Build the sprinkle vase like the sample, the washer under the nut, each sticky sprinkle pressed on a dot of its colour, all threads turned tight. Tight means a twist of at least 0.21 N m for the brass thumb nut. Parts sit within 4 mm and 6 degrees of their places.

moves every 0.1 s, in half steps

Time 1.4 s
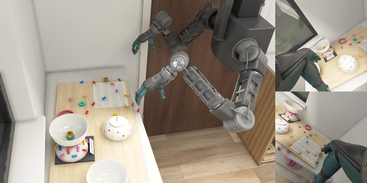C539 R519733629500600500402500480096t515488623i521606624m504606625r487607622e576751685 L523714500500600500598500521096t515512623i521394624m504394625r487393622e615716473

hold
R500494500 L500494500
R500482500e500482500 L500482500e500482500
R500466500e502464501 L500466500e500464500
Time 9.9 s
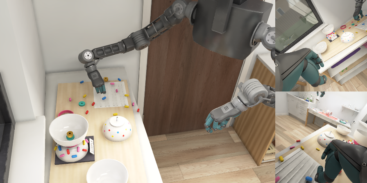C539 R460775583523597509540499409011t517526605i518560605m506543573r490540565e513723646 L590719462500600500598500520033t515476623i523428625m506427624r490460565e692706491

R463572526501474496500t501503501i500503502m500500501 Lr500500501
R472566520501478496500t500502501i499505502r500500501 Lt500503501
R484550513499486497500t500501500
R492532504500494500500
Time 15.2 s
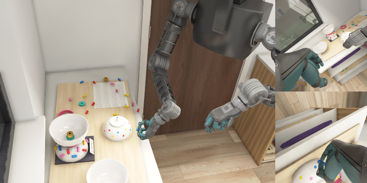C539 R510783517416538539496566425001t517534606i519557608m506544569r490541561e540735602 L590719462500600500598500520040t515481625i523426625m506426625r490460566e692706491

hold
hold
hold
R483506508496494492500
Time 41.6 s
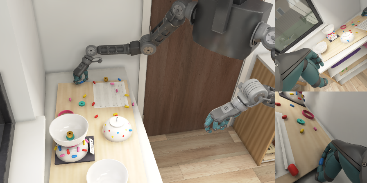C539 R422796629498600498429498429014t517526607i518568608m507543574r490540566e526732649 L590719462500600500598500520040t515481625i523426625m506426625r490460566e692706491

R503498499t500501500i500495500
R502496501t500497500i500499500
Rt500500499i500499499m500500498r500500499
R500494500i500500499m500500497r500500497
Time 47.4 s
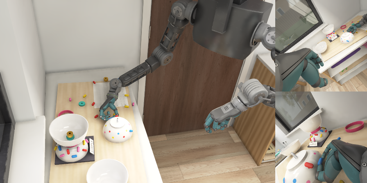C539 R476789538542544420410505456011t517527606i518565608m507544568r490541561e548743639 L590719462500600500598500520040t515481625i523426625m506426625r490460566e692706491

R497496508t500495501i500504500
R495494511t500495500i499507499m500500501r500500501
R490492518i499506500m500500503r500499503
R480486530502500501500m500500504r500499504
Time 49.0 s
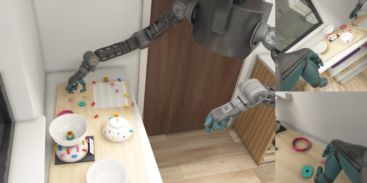C539 R424780583509597477404502474020t517522606i517572607m507543574r490540566e518725653 L590719462500600500598500520040t515481625i523426625m506426625r490460566e692706491

R435540535544508518500
R459544520530506513500
R483538508514502507500
R499526502
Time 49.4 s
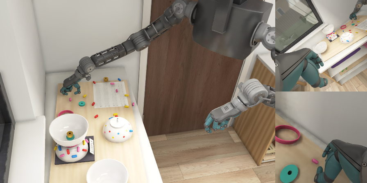C539 R413789589498600499403498477020t517522606i517572607m507543574r490540566e513723644 L590719462500600500598500520040t515481625i523426625m506426625r490460566e692706491

hold
R501502498
hold
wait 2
R495512489t500505500i501495500
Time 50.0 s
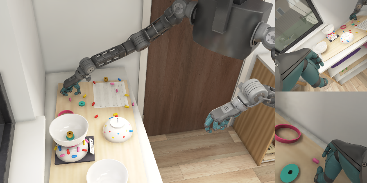C539 R413789589498600499403498477020t517522606i517572607m507543574r490540566e513723644 L590719462500600500598500520040t515481625i523426625m506426625r490460566e692706491

R491522482500498500500
R491526482i500495500
R494524491i500497500
R498520496t500501500
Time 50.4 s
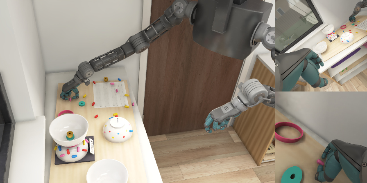C539 R412794586498600499403498476013t517527606i517566608m507543574r490540566e512723638 L590719462500600500598500520040t515481625i523426625m506426625r490460566e692706491

R499514497t500499500
R500508500t500500499i500497499m500500498r500500499
R499504502t500501500i500500501m499500500r500500501
Rt500502500i500498500m500500499r500500499
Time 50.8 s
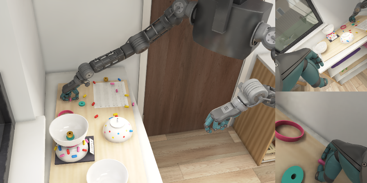C539 R411796586498600499403498476011t517528606i518564607m506543574r490540566e512723636 L590719462500600500598500520040t515481625i523426625m506426625r490460566e692706491

Rt500502500i500499500m500500498r500500498
Rm500500497r500500497
Rm500500497r500500497
Rt500501500i500498500
R501502498t501504499i501496499r500501499
Rt501506499i501494498m500500497r500501498
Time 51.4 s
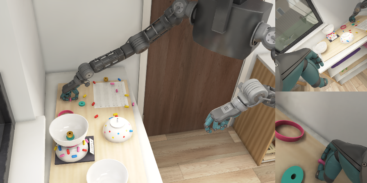C539 R411796586498600499403498476008t517530605i518562607m506543570r490540562e511723636 L590719462500600500598500520040t515481625i523426625m506426625r490460566e692706491

R501500498t501506499i501494498r500500497
Rt500505499m500500497r500500497
R500496500t500504499i500497499m500500497r500501497
R500494500t500504499i500496499m500500497
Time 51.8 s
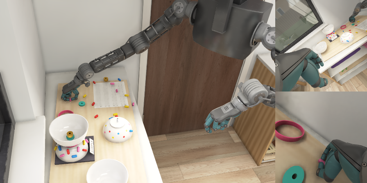C539 R412796585498600499403498476001t518535605i519558606m507543566r490541558e512723636 L590719462500600500598500520040t515481625i523426625m506426625r490460566e692706491

Rt501504499i501495499m500501498r500501498
R499494502t500505498i501494498m500501498r500501498
R500492500i501493497
R500492500t500506497m500501499
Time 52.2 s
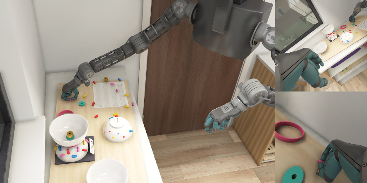C539 R412795585498600499403498476000t518536606i518558607m506544563r490543556e512723637 L590719462500600500598500520040t515481625i523426625m506426625r490460566e692706491

R500490500
R500488500
R500490500t501504498i501495498
Rt500497502i499505503m500499508r500498507
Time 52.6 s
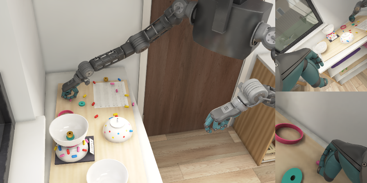C539 R412793585498600499403498476000t518540603i519552605m506545563r490543556e512723638 L590719462500600500598500520040t515481625i523426625m506426625r490460566e692706491

Rt500496503
Rr500499506
Rr500499505
R500500500t500497500i500503500m500500502
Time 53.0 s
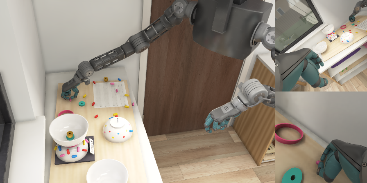C539 R412793585498600499403498476000t518536606i518558608m507544570r490541564e512723638 L590719462500600500598500520040t515481625i523426625m506426625r490460566e692706491

R500496500t500492501i499508500m500500502
R500492500m500500502
R503480514m500500502
R506468533500498500500t500498499m500500502
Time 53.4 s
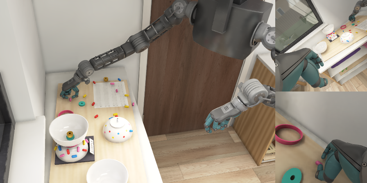C539 R412791586498600499403498476010t518529607i518565608m507544573r490540566e512723640 L590719462500600500598500520040t515481625i523426625m506426625r490460566e692706491

R506474533
R503488517
hold
hold
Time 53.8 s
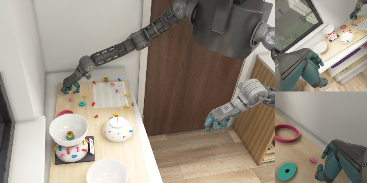C539 R413787591498600499403498476011t518528606i518566608m507544574r490540566e513723645 L590719462500600500598500520040t515481625i523426625m506426625r490460566e692706491

R498488499
R498482496
R498500496
R499522497
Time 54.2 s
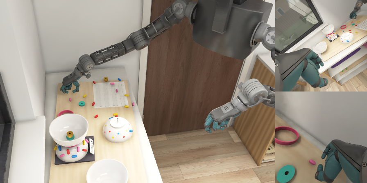C539 R412786590498600499403498476011t518528606i518566608m507544574r490540566e512723645 L590719462500600500598500520040t515481625i523426625m506426625r490460566e692706491

R501522498
hold
hold
hold
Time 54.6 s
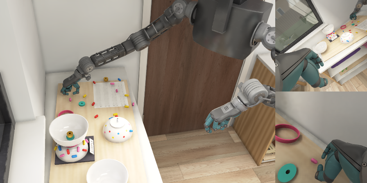C539 R412788590498600499403498476011t518528606i518566608m507544574r490540566e513723644 L590719462500600500598500520040t515481625i523426625m506426625r490460566e692706491

R497512491
R494524481502500501500
R494528481
R495528489
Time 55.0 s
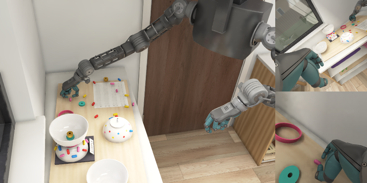C539 R411792587498600500403498476011t518528606i518566608m507544574r490540566e512723639 L590719462500600500598500520040t515481625i523426625m506426625r490460566e692706491

R497524498
R499516497
R501508498
R500504500
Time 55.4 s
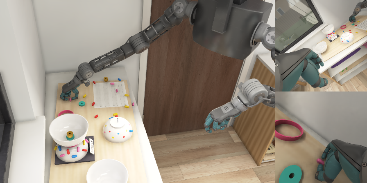C539 R411796587498600500403498475011t518528606i518565607m507544574r490540566e511723636 L590719462500600500598500520040t515481625i523426625m506426625r490460566e692706491

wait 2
Rt499504501i500496501
Rt500504501
Ri501495500
R503504502500500500500t500503500i500495500
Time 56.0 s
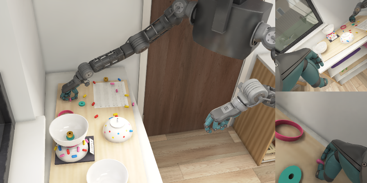C539 R411796586498600500403498475006t517531606i518561608m507544574r490540566e511723636 L590719462500600500598500520040t515481625i523426625m506426625r490460566e692706491

Ri500495500
Rt500502500i500495500
Rt500497500i500495500
Rt500499500i500499500
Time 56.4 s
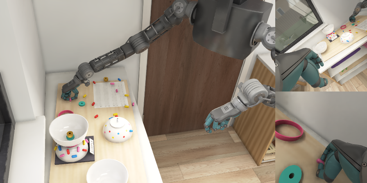C539 R411796586497600500403497475002t517533606i519556608m507544574r490540566e511723637 L590719462500600500598500520040t515481625i523426625m506426625r490460566e692706491

R502504501t501508496i501494496m500500499r500500499
Rt502517492i503487491m500500497r500500497
Rt503522487i505481486
Rm500500497r500500497
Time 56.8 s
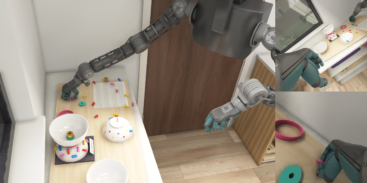C539 R411796587497600500403497475001t517534606i519556607m507544572r490540564e511723637 L590719462500600500598500520040t515481625i523426625m506426625r490460566e692706491

Rt503522486i505479485m500500497r500500497
Rm500500497
Rm500500497r500500497
hold
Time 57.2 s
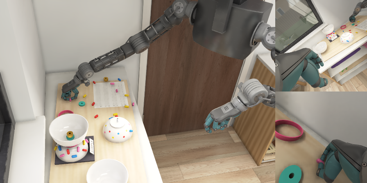C539 R411796587497600500403497475001t517534606i519556608m507544568r490540560e512723637 L590719462500600500598500520040t515481625i523426625m506426625r490460566e692706491

R502502501m500500497r500501497
R500498500
Rm500500497r500501498
hold
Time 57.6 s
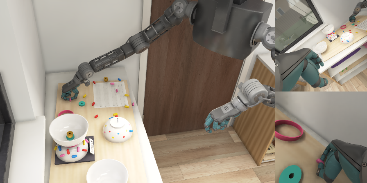C539 R411796587498600500403498475000t517534607i519556608m507544565r490541557e511723637 L590719462500600500598500520040t515481625i523426625m506426625r490460566e692706491

hold
R500494500m500501499r500502499
R500490500500502500500
hold
hold
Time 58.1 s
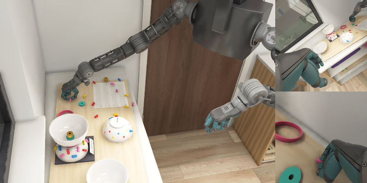C539 R411794586498600500403498476001t518535607i519555609m507545563r490543556e511723637 L590719462500600500598500520040t515481625i523426625m506426625r490460566e692706491

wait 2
R500500500
hold
R500498500500498500500
hold
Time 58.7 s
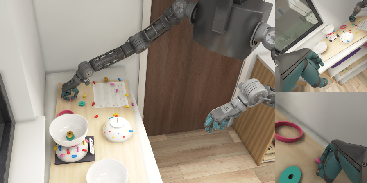C539 R411794587498600500403498476000t518535607i519555609m507545563r490543556e511723637 L590719462500600500598500520040t515481625i523426625m506426625r490460566e692706491

hold
hold
Rt501512493i502489492
Rt500499500i500499500
Rt500498500i499502500
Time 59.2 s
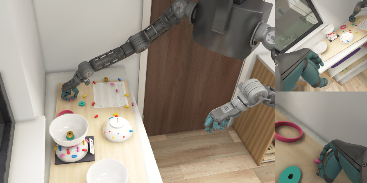C539 R411794587498600500403498475000t517535607i521555609m507545563r490543556e511723638 L590719462500600500598500520040t515481625i523426625m506426625r490460566e692706491

Rt501495500i497504500
Rt500491500i498512500m500499503r500499502
Rt500495500i498509499m500499506r500498506
Rm500498507r500497507
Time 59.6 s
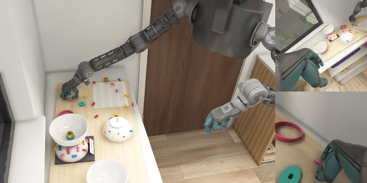C539 R411794587498600500403498475012t518527607i518565608m507544566r490542558e511723637 L590719462500600500598500520040t515481625i523426625m506426625r490460566e692706491

Rt500501500m499500506r500498506
Rm499500505r500499504
Rr500500503
R500498500m500500502
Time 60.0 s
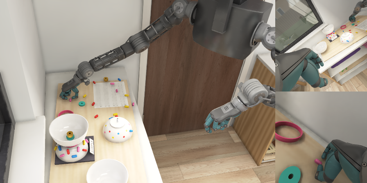C539 R411794587498600500403498475012t518528607i517566608m506543573r490540565e511723637 L590719462500600500598500520040t515481625i523426625m506426625r490460566e692706491

R500494500
R502484511
R507470529
R509470533500498500500
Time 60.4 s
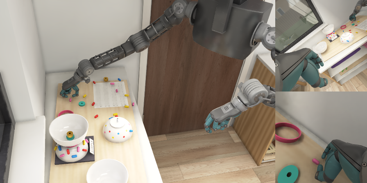C539 R411792588498600500403498475012t518528607i517566608m506543574r490540566e512723642 L590719462500600500598500520040t515481625i523426625m506426625r490460566e692706491

R505482518
hold
hold
R500500500
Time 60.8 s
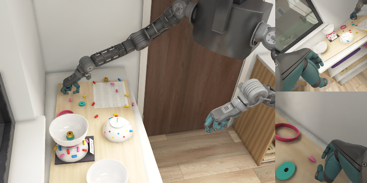C539 R412788591498600500403498475012t518528607i517566608m506543574r490540566e513723645 L590719462500600500598500520040t515481625i523426625m506426625r490460566e692706491

R501492498499502497500
R506476492499508497500
R505480489500508500500
R504510491500506500500
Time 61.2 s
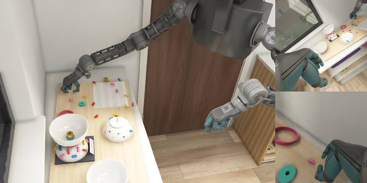C539 R413785590498600500402498478012t518528607i517566608m506543574r490540566e513723645 L590719462500600500598500520040t515481625i523426625m506426625r490460566e692706491

R503526495
hold
R500504500
hold
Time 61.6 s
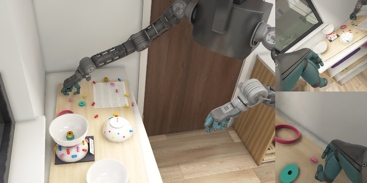C539 R413788589499600500402499480012t518528607i517566608m506543574r490540566e513724644 L590719462500600500598500520040t515481625i523426625m506426625r490460566e692706491

hold
hold
R495512487
R491524474
R494528474
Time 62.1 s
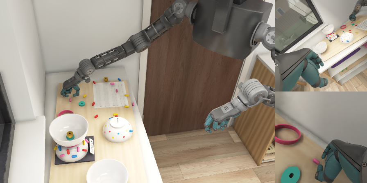C539 R413791587499600499402499480012t518528607i517566608m506543574r490540566e512724639 L590719462500600500598500520040t515481625i523426625m506426625r490460566e692706491

R496528485
R498524496501502503500
R498514499
R500508500500500500500
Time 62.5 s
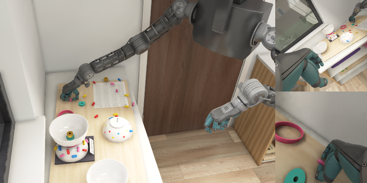C539 R412796585498600500402498480012t518528607i517566608m506543574r490540566e512724635 L590719462500600500598500520040t515481625i523426625m506426625r490460566e692706491

R500504500
R500504500t500501500
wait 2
Rt500505500i501495500
R501502498
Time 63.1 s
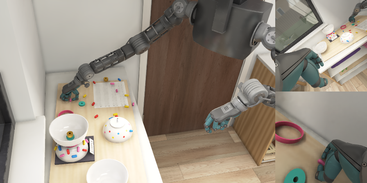C539 R412796585498600499402498480010t518529606i518565608m506543574r490540566e512723635 L590719462500600500598500520040t515481625i523426625m506426625r490460566e692706491

hold
R503500499i500495500
R503498499t500501500
R500496500t500502500
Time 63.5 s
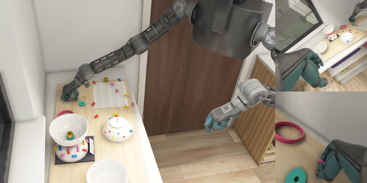C539 R412796584498600500402498480003t518533606i518560608m506543574r490540566e512724635 L590719462500600500598500520040t515481625i523426625m506426625r490460566e692706491

R500494500t500503500i500499500
R498494499t500500499i500498499
R500494500t501502498i501495498m500500498r500500498
R500494500t501505497i502493496m500500497r500500497
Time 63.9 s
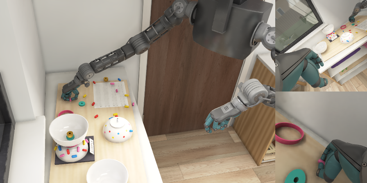C539 R412795584498600500402498480001t518534606i518557607m506543573r490540565e512724635 L590719462500600500598500520040t515481625i523426625m506426625r490460566e692706491

R499492502i501494497m500500497r500500497
R500488500t500506497i501494497m500500497r500500497
Rm500500497r500500497
Rm500500497r500500497
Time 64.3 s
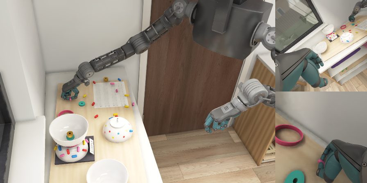C539 R412793584498600499402498480000t518535605i519557607m506543569r490540561e512724636 L590719462500600500598500520040t515481625i523426625m506426625r490460566e692706491

Rt501506498m500500497r500500497
Rt500505498m500500497r500501497
Ri500495498m500500497
R499508502t500504498m500500497r500501498
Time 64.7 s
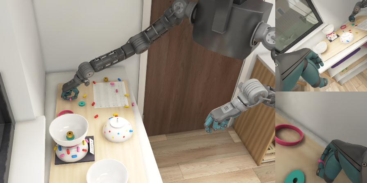C539 R412793584498600500402498480000t518535606i519557608m506543565r490541558e512724636 L590719462500600500598500520040t515481625i523426625m506426625r490460566e692706491

R498514503m500501498r500501499
R499512502t501503499i501496498r500501499
Rm500501500
R500500500t500502499i500497498m500500501r500501501
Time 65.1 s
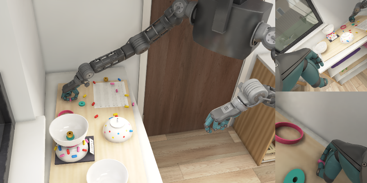C539 R412795585498600500402498480001t518535606i519557608m506544563r490542556e512723635 L590719462500600500598500520040t515481625i523426625m506426625r490460566e692706491

Rm500500502r500500502
Rt500501499i501498499
Rt500501500i500499500m500501500r500500499
Rt500499500i500501500m500500499
